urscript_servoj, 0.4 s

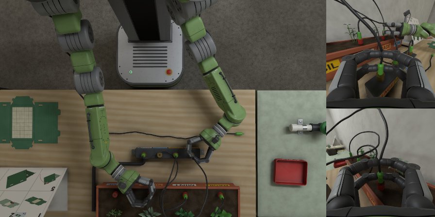R joints -7 28 16 44 109 -51 9, 758 60 155, 64 77 3, 77 -64 -2, 0, tips 18 -8 130, 18 6 130, -18 11 129, -18 -12 129. L joints 30 -12 53 42 118 -88 19, 605 219 99, 71 -70 0, -70 -71 1, 0, tips 19 7 129, 18 -4 129, -18 -11 129, -18 12 129. Torso joints 678. Base. Camera 420 132 1183, -2 -2 -100, 0 100 -2
servoj([-0.1234, 0.4844, 0.2734, 0.7641, 1.8961, -0.8830, 0.1541]) # right
rq_move(255) # right
set_thumb([0.018, -0.008, 0.130]) # right
set_index([0.018, 0.006, 0.130]) # right
set_middle([-0.018, 0.011, 0.129]) # right
set_ring([-0.018, -0.012, 0.129]) # right
servoj([0.5172, -0.2105, 0.9196, 0.7300, 2.0544, -1.5429, 0.3249]) # left
rq_move(255) # left
set_thumb([0.019, 0.007, 0.129]) # left
set_index([0.018, -0.004, 0.129]) # left
set_middle([-0.018, -0.011, 0.129]) # left
set_ring([-0.018, 0.012, 0.129]) # left
set_torso([0.678])
set_base([0.000, 0.000, 0.0000])

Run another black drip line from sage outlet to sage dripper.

servoj([-0.1238, 0.5410, 0.1955, 0.7013, 1.9578, -0.8911, 0.0649]) # right
set_thumb([0.018, 0.009, 0.116]) # right
set_index([0.018, -0.020, 0.108]) # right
set_middle([-0.018, -0.013, 0.112]) # right
set_ring([-0.018, 0.013, 0.111]) # right
servoj([0.5150, -0.1647, 0.8628, 0.6856, 2.0610, -1.5503, 0.2823]) # left
set_thumb([0.019, -0.009, 0.117]) # left
set_index([0.018, 0.020, 0.109]) # left
set_middle([-0.018, 0.014, 0.111]) # left
set_ring([-0.018, -0.013, 0.111]) # left
set_torso([0.676])
set_base([0.000, 0.000, -0.0001])
